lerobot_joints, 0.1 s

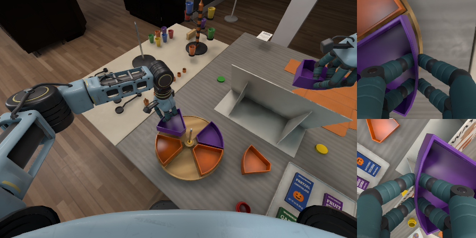R joints 91 75 -72 95 92 -109 23, 451 -424 345, 0 0 -100, 100 -5 0, 0, tips 18 -7 129, 19 6 130, -19 6 131, -19 -7 130. L joints 73 21 -88 81 77 -84 -74, 489 51 118, -3 -1 -100, 71 70 -3, 0, tips 18 6 130, 19 -6 131, -19 -7 130, -19 6 130. Torso joints 741. Base. Head 0 57. Camera 124 -2 658, 54 0 -84, 0 -100 0
{"right_j1.pos": 91.1, "right_j2.pos": 74.9, "right_j3.pos": -72.3, "right_j4.pos": 94.7, "right_j5.pos": 91.5, "right_j6.pos": -108.6, "right_j7.pos": 22.7, "right_grip.pos": 0, "right_thumb_x.pos": 18.4, "right_thumb_y.pos": -6.7, "right_thumb_z.pos": 129.4, "right_index_x.pos": 18.6, "right_index_y.pos": 6.0, "right_index_z.pos": 129.8, "right_middle_x.pos": -18.6, "right_middle_y.pos": 5.9, "right_middle_z.pos": 130.6, "right_ring_x.pos": -18.6, "right_ring_y.pos": -6.6, "right_ring_z.pos": 130.3, "left_j1.pos": 72.7, "left_j2.pos": 20.7, "left_j3.pos": -87.9, "left_j4.pos": 81.4, "left_j5.pos": 76.5, "left_j6.pos": -83.6, "left_j7.pos": -74.2, "left_grip.pos": 0, "left_thumb_x.pos": 18.2, "left_thumb_y.pos": 6.1, "left_thumb_z.pos": 130.5, "left_index_x.pos": 18.6, "left_index_y.pos": -6.4, "left_index_z.pos": 131.2, "left_middle_x.pos": -18.6, "left_middle_y.pos": -6.9, "left_middle_z.pos": 130.0, "left_ring_x.pos": -18.6, "left_ring_y.pos": 5.8, "left_ring_z.pos": 130.1, "t1.pos": 741.3, "forward.pos": 0.0, "left.pos": 0.0, "turn_left.pos": 0.0, "pan.pos": -0.1, "tilt.pos": 56.9}

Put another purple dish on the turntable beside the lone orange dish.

{"right_j1.pos": 91.1, "right_j2.pos": 75.0, "right_j3.pos": -72.3, "right_j4.pos": 94.8, "right_j5.pos": 91.5, "right_j6.pos": -108.6, "right_j7.pos": 22.7, "right_grip.pos": 0, "right_thumb_x.pos": 18.2, "right_thumb_y.pos": 19.4, "right_thumb_z.pos": 113.3, "right_index_x.pos": 18.6, "right_index_y.pos": -34.0, "right_index_z.pos": 90.9, "right_middle_x.pos": -18.6, "right_middle_y.pos": -36.4, "right_middle_z.pos": 92.6, "right_ring_x.pos": -18.6, "right_ring_y.pos": 35.2, "right_ring_z.pos": 90.5, "left_j1.pos": 71.1, "left_j2.pos": 20.3, "left_j3.pos": -88.7, "left_j4.pos": 78.9, "left_j5.pos": 77.3, "left_j6.pos": -81.6, "left_j7.pos": -75.7, "left_grip.pos": 0, "left_thumb_x.pos": 17.8, "left_thumb_y.pos": -23.0, "left_thumb_z.pos": 110.5, "left_index_x.pos": 18.6, "left_index_y.pos": 37.7, "left_index_z.pos": 91.4, "left_middle_x.pos": -18.6, "left_middle_y.pos": 34.1, "left_middle_z.pos": 92.1, "left_ring_x.pos": -18.6, "left_ring_y.pos": -34.4, "left_ring_z.pos": 93.3, "t1.pos": 741.5, "forward.pos": 0.0, "left.pos": 0.0, "turn_left.pos": 0.0, "pan.pos": -0.2, "tilt.pos": 56.9}
